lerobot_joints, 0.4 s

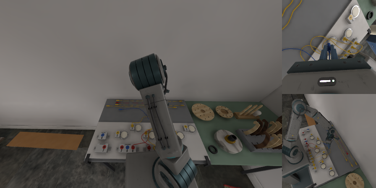R joints -35 32 -42 121 6 46 40, 434 -60 167, -21 -26 -94, -73 -60 33, 11. Torso joints 569. Base. Camera 6 144 784, 72 -5 -69, -7 -100 0
{"j1.pos": -34.6, "j2.pos": 31.6, "j3.pos": -42.3, "j4.pos": 121.2, "j5.pos": 6.1, "j6.pos": 45.7, "j7.pos": 39.9, "grip.pos": 10, "t1.pos": 568.7, "forward.pos": 0.0, "left.pos": 0.0, "turn_left.pos": 0.0}

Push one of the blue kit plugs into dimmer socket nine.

{"j1.pos": -34.6, "j2.pos": 28.0, "j3.pos": -32.7, "j4.pos": 123.9, "j5.pos": 10.5, "j6.pos": 52.7, "j7.pos": 31.7, "grip.pos": 0, "t1.pos": 568.7, "forward.pos": 0.0, "left.pos": 0.0, "turn_left.pos": 0.0}
